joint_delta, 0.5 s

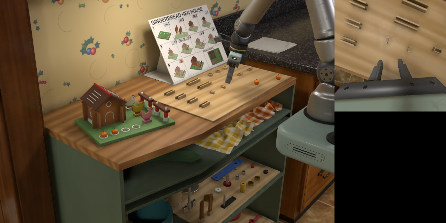R joints 7 18 -1 126 17 26 -49, 473 -30 80, 19 10 -98, 45 -89 0, 38. Torso joints 533. Base. Camera -483 1436 748, 60 -68 -43, -75 -66 -1

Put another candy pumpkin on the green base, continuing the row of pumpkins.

R839536621493670500087500 B500500500
